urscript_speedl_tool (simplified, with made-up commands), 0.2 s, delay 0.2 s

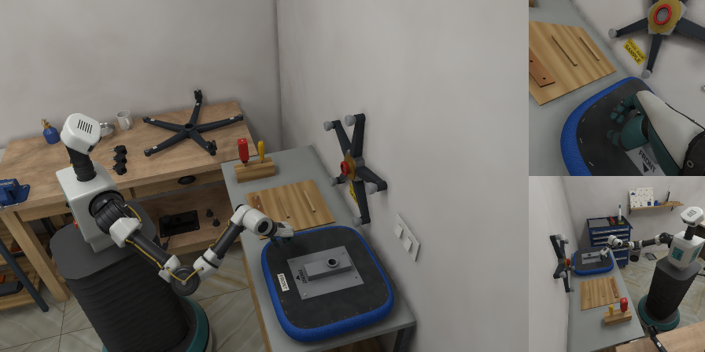R -16 1220 1063, 1 100 0, 82 -1 57, 21, tips 15 29 125, 23 65 126, 7 65 126, -10 41 64, -22 40 58. Base. Camera 1337, -4 64 77, 100 7 0

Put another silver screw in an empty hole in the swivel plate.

speedl(in_tool([0.029, 0.001, 0.001, 0.00, 0.00, 0.00]), a=5)
rq_move(202)
set_thumb([0.000, 0.000, 0.000])
set_index([0.000, 0.000, 0.000])
set_middle([0.000, 0.000, 0.000])
set_ring([0.000, -0.005, 0.001])
set_little([0.002, -0.003, 0.005])
set_base([0.000, 0.000, 0.00])
